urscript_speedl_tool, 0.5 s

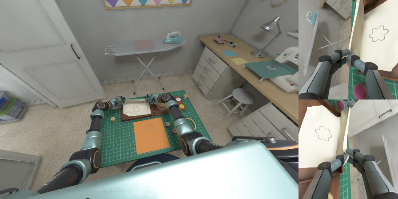R -22 689 527, -69 56 45, -14 -72 68, 0, tips 0 -7 146, 12 2 147, -12 2 147. L -220 688 506, 46 56 69, 14 72 -68, 0, tips 0 4 145, 12 -4 146, -12 -6 146. Base. Head -12 53. Camera 1587, 0 80 60, 100 0 0

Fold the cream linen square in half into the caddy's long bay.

speedl(in_tool([-0.003, -0.134, 0.005, 0.41, 0.00, 0.30]), a=5) # right
rq_move(255) # right
set_thumb([0.000, 0.000, 0.000]) # right
set_index([0.000, 0.000, 0.000]) # right
set_middle([0.000, 0.000, 0.000]) # right
speedl(in_tool([-0.004, 0.133, 0.007, -0.41, 0.00, -0.30]), a=5) # left
rq_move(255) # left
set_thumb([0.000, 0.000, 0.000]) # left
set_index([0.000, 0.000, 0.000]) # left
set_middle([0.000, 0.000, 0.000]) # left
set_base([0.000, 0.000, 0.000])
set_head([0.00, 0.00])
